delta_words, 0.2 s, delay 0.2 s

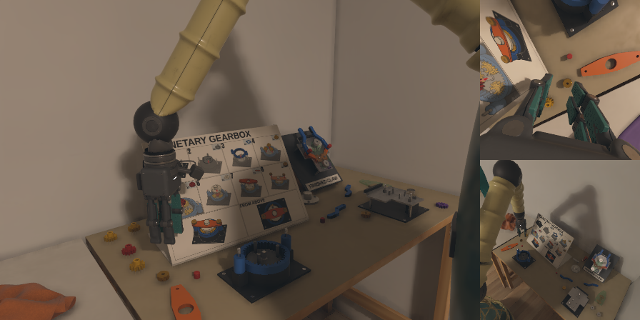R -166 324 658, 0 100 1, -18 1 -98, 38. Base. Camera 431, -1 26 97, 100 3 0

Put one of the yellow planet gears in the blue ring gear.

R left 54 down 28 away 16 cw 17
